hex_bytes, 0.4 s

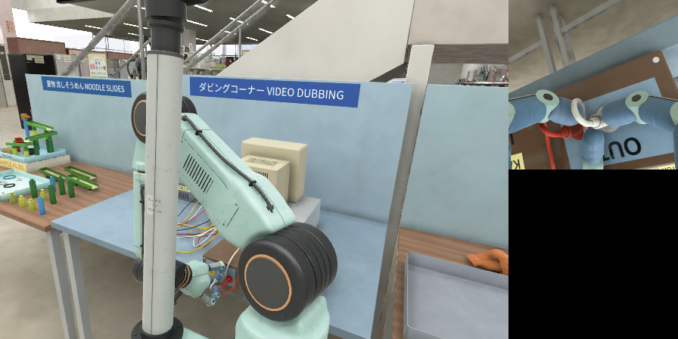R -89 582 757, 49 59 64, -22 -62 75, 18, tips 0 -18 131, 14 8 131, -14 8 131. Base. Camera 622, 1 29 96, 100 -4 0

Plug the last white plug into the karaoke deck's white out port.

7FA7FF7FE800800800ECD80083A8147E17ED81681F7EE816800800800
